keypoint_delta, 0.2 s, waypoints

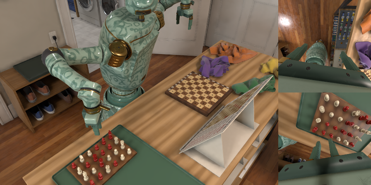R -195 738 651, 0 100 1, -10 1 -100, 26. L 294 683 1559, 0 100 -1, 56 -1 -83, 110. Base. Camera 1630, -2 64 77, 100 3 0

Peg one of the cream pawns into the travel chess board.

R475524468495501500503501500 L500500500500500500500500500 B500500500
